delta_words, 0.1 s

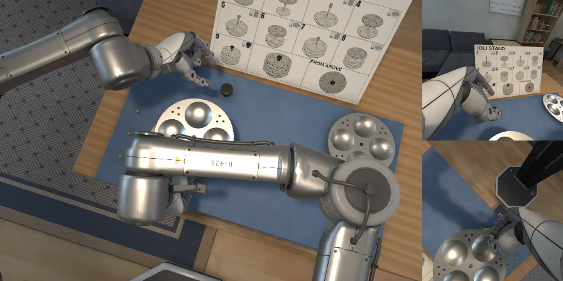R -49 858 186, 18 60 78, 2 79 -62, 0, tips 19 49 129, 22 61 133, 9 61 131, -11 43 71. L -3 817 398, 60 78 -19, -22 -6 -97, 21, tips 14 -25 134, 16 -77 135, 7 -47 80, -11 -44 71. Base. Camera 1039, 0 96 28, 100 0 0

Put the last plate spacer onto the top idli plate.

R left 37 away 11 tipaway 1 cw 5 tipleft 1t508532477i499484492m496484491r500500500 L left 29 down 5 away 45 tipaway 1 ccw 5 tipright 1 open 1t500500500i500500500m500500500r500500500
